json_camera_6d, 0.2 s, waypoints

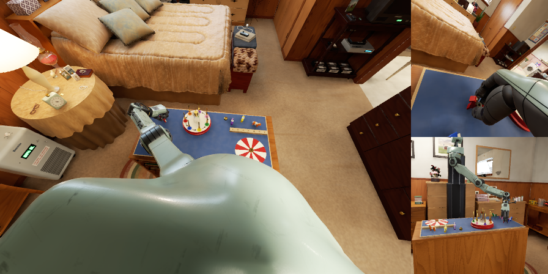R -317 -142 1016, 3 44 90, 66 -69 31, 11, tips 20 40 149, 31 69 150, 8 71 150, -14 49 72. Base. Head 21 62. Camera 1636, 0 -48 -88
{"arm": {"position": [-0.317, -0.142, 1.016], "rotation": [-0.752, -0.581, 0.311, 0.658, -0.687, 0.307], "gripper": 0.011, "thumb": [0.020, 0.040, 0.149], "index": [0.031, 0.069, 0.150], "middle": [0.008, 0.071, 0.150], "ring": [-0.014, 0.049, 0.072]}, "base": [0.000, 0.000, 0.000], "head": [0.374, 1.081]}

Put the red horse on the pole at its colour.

{"arm": {"position": [-0.314, -0.166, 0.980], "rotation": [-0.822, -0.502, 0.269, 0.569, -0.747, 0.344], "gripper": 0.000, "thumb": [0.021, 0.051, 0.145], "index": [0.030, 0.064, 0.148], "middle": [0.007, 0.066, 0.148], "ring": [-0.014, 0.050, 0.068]}, "base": [0.001, 0.000, 0.001], "head": [0.372, 1.081]}
